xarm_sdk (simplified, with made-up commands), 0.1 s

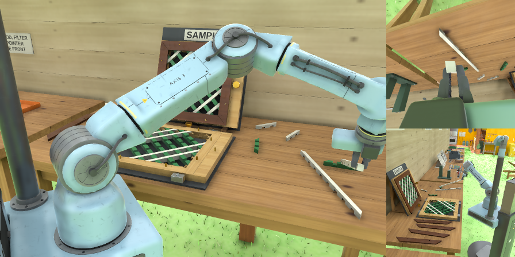R 666 -220 162, 27 22 -94, -63 77 0, 11. Base. Camera -24 -606 524, 45 81 -37, 87 -49 0
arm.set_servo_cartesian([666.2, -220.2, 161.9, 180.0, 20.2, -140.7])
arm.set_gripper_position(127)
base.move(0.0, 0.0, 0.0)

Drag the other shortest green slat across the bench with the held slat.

arm.set_servo_cartesian([664.6, -221.4, 162.0, 179.9, 20.1, -140.7])
arm.set_gripper_position(0)
base.move(-0.1, 0.1, 0.0)
